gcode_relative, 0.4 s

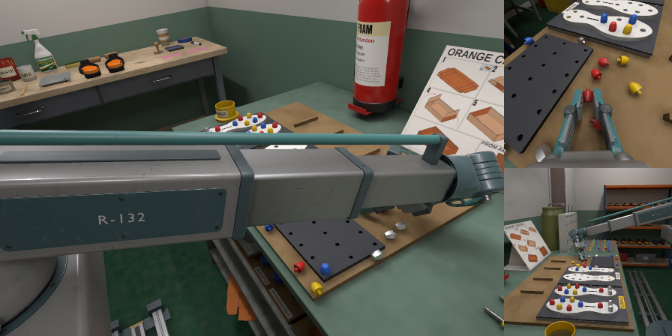R 682 59 31, -40 70 -59, 87 50 0, 17. Base. Camera 252 -359 525, 31 78 -54, 89 -44 -12

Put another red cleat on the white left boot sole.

G91 G1 X11.7 Y9.3 Z22.3 A2.2 B-10.1 C6.4 S0.0
